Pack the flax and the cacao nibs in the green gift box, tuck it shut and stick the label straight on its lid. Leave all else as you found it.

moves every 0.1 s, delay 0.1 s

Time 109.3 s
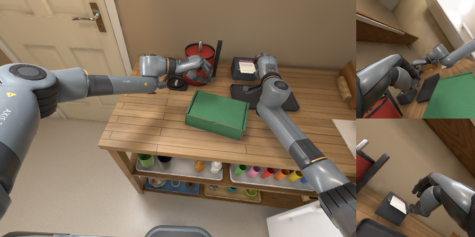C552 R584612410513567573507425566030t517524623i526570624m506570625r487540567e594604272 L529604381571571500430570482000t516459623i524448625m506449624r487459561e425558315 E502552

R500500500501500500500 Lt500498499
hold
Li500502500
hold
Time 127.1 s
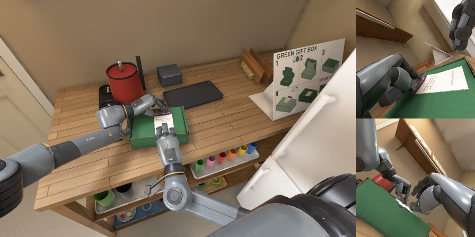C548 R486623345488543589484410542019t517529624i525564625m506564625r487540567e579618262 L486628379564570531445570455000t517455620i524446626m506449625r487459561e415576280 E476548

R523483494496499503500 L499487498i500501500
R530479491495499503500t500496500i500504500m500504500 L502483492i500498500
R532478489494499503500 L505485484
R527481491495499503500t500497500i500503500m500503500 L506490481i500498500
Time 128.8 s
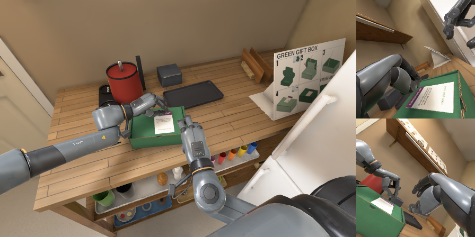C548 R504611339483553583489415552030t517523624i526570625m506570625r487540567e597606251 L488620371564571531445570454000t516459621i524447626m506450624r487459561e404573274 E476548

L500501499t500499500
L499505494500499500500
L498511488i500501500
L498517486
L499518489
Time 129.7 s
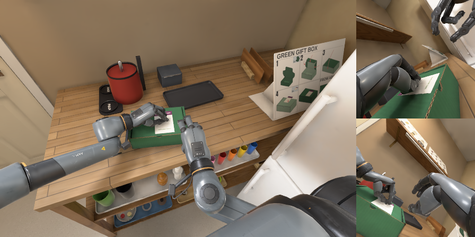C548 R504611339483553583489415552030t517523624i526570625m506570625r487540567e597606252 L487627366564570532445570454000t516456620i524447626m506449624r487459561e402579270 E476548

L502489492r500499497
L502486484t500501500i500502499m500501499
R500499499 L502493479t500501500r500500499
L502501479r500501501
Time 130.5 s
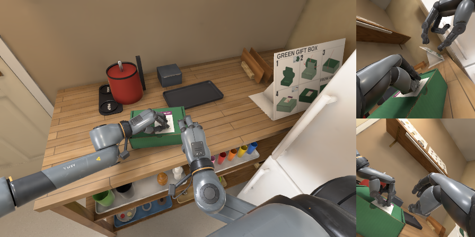C548 R504611339483553583489415552030t517523624i526570625m506570625r487540567e597606251 L489627356564570531445570454000t516458621i524448626m506449625r487459560e397581262 E476548

L500503500t499499500i500504499m500503499r500500501
L500494500t500498500m500504498
L497481501t500501500i500501499m500502498r500500502
L491469500t500505501i500497500m500497500r500501504
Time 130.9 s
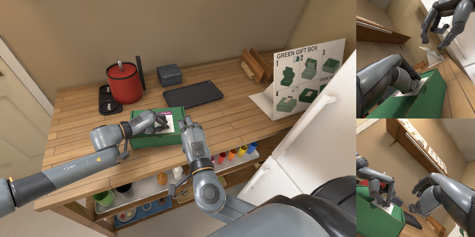C548 R504611339483553583489415552030t517523624i526570625m506570625r487540567e597606251 L488626356564571531445570454000t515457621i524448625m506449625r487459561e397581262 E476548

L481464497t499514501i501489501m500488500r500501505
L472464495t499509501i501492501m500494500
L463467494t500510501i501492500m500492500r500500502
L459470494t501504501i500497499m500496500e480463485
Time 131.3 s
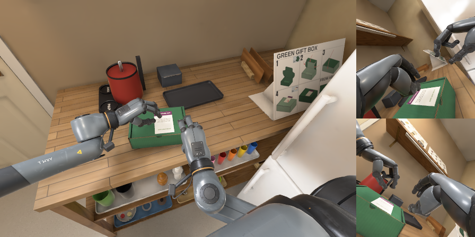C548 R504611339483553583489415552030t517523624i526570625m506570625r487540567e597606252 L479611355563571531445570454011t515467622i525439626m506441624r487460566e389571260 E476548

L463475494t501508501i501493499m500492500
L471481495t501507500i501492499m500492500
L484490497t501505501
L494496499i500497500
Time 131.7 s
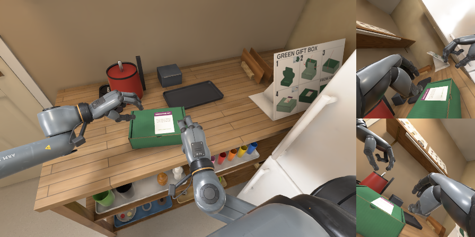C548 R504611339483553583489415552030t517523624i526570625m506570625r487540567e597606252 L464602352563571531445570454028t516476623i526431625m506432624r487460567e383559253 E476548

hold
hold
hold
hold
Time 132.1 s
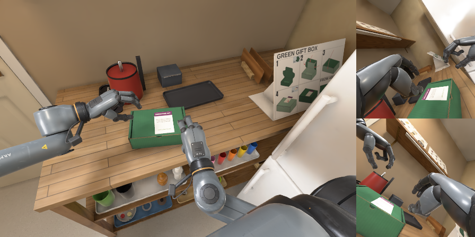C548 R504611339483553583489415552030t517523624i526570625m506570625r487540567e597606251 L464601352563571531445570454031t516477624i526429625m506430624r487460567e382557252 E476548

hold
hold
hold
hold
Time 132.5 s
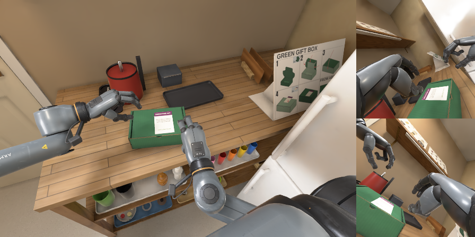C548 R504611339483553583489415552030t517523624i526570625m506570625r487540567e597606251 L464601352563571531445570454031t516477624i526429625m506430624r487460567e382557252 E476548

done
